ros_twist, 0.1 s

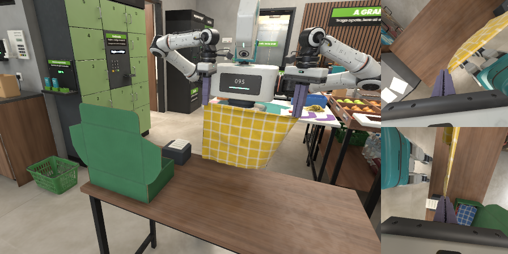R 365 -95 335, 0 -1 -100, 100 5 0, 2. L 358 264 334, 0 2 -100, -52 -85 -2, 2. Base. Camera 1186 205 558, -85 -38 -36, -42 91 2

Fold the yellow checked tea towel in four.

right_twist: {linear: {x: -0.014, y: 0.011, z: -0.003}, angular: {x: 0.00, y: 0.00, z: 0.00}}
right_gripper: {position: 0.002}
left_twist: {linear: {x: -0.015, y: -0.004, z: -0.010}, angular: {x: -0.07, y: 0.00, z: 0.63}}
left_gripper: {position: 0.002}
cmd_vel: {linear: {x: 0.000, y: 0.000}, angular: {z: 0.00}}
